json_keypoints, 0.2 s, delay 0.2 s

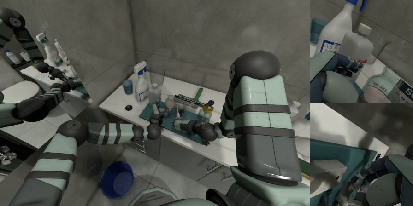R 449 -222 63, 79 -26 -56, 16 96 -22, 9, tips 12 28 104, 20 50 105, 5 49 105, -8 34 52. L 543 -164 110, 48 -84 -26, -87 -50 0, 81, tips 13 9 104, 17 -86 105, 3 -88 105, -11 -88 102. Base. Head -12 48. Camera 132 -18 607, 65 -14 -75, -21 -98 0
{"right": {"points": [354.3, -190.1, 129.6, 446.7, -235.4, 66.2, 451.3, -207.7, 59.7], "thumb": [12.4, 28.0, 104.1], "index": [20.1, 49.6, 105.1], "middle": [4.7, 49.3, 104.9], "ring": [-8.3, 33.8, 52.4]}, "left": {"points": [485.4, -63.1, 140.6, 499.1, -188.9, 110.2, 586.4, -139.0, 109.7], "thumb": [13.1, 9.0, 103.5], "index": [17.2, -85.6, 105.4], "middle": [3.2, -87.6, 105.2], "ring": [-10.6, -88.0, 102.3]}, "base": [0.0, 0.0, 0.000], "head": [-0.208, 0.839]}

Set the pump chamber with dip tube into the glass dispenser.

{"right": {"points": [345.2, -187.9, 146.9, 438.4, -228.9, 82.5, 441.6, -209.6, 78.1], "thumb": [13.5, 40.1, 100.5], "index": [19.0, 43.6, 103.2], "middle": [4.6, 43.0, 101.9], "ring": [-8.3, 33.8, 50.1]}, "left": {"points": [485.0, -63.0, 140.8, 498.7, -188.8, 110.3, 586.1, -138.9, 109.9], "thumb": [13.1, 9.6, 103.5], "index": [17.8, -87.6, 104.6], "middle": [3.2, -88.4, 105.2], "ring": [-10.6, -88.9, 102.3]}}
